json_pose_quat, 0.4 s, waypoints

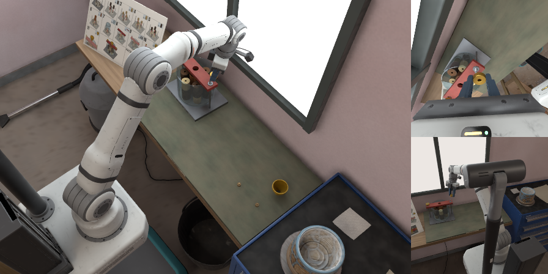R 658 136 245, -15 20 -97, -79 -61 0, 29. Base. Camera 8 -555 1285, 36 41 -84, 75 -66 0
{"arm": {"position": [0.658, 0.136, 0.245], "rotation": [0.055, -0.890, 0.439, 0.110], "gripper": 0.029}, "base": [0.000, 0.000, 0.000]}

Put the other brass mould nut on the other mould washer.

{"arm": {"position": [0.658, 0.155, 0.247], "rotation": [0.047, -0.923, 0.364, 0.119], "gripper": 0.024}}
